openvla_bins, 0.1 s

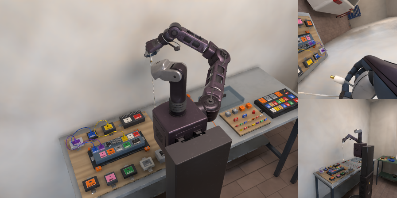R 4 -229 1464, -24 38 89, -88 29 -36, 1, tips 14 29 91, 15 47 92, 6 38 53, -9 36 47, -18 35 42. Base. Camera 1311, -6 -75 -65

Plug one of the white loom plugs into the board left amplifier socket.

128 128 128 128 128 128 0 128 128 128 128 128 128 128 128 128 128 128 128 128 128 128 128 128 128
